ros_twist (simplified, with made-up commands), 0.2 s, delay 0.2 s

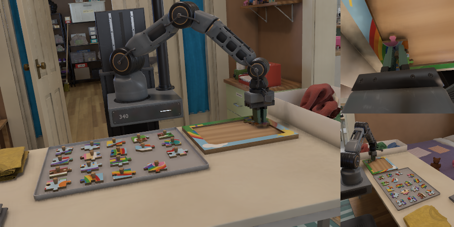R 381 443 35, 0 0 -100, 5 -100 0, 11. Base. Camera 1554 -85 424, -95 16 -26, 19 98 -9

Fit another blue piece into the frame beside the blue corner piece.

twist: {linear: {x: 0.003, y: -0.002, z: -0.004}, angular: {x: 0.00, y: 0.01, z: 0.05}}
gripper: {position: 0.000}
cmd_vel: {linear: {x: 0.000, y: 0.000}, angular: {z: 0.00}}
